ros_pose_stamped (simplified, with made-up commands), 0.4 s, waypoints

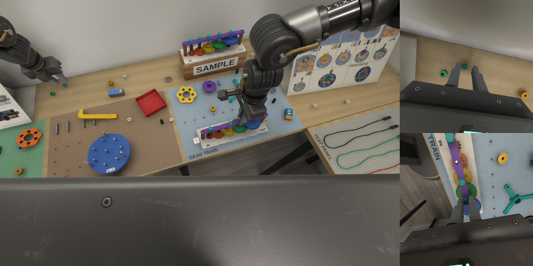R 416 -149 95, 0 0 -100, 96 28 0, 13. L 636 581 38, 25 7 -97, 27 -96 0, 26. Base. Camera 111 -1 630, 42 0 -91, -1 -100 0
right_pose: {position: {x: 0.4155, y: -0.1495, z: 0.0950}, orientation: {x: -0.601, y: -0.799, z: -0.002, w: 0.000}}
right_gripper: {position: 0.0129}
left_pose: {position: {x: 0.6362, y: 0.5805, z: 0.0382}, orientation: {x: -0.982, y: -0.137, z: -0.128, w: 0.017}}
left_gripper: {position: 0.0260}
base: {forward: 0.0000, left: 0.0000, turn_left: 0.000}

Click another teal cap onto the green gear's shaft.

right_pose: {position: {x: 0.4159, y: -0.1503, z: 0.0927}, orientation: {x: -0.601, y: -0.799, z: -0.002, w: 0.000}}
right_gripper: {position: 0.0000}
left_pose: {position: {x: 0.6362, y: 0.5807, z: 0.0381}, orientation: {x: -0.982, y: -0.137, z: -0.128, w: 0.017}}
base: {forward: 0.0000, left: 0.0000, turn_left: -0.001}
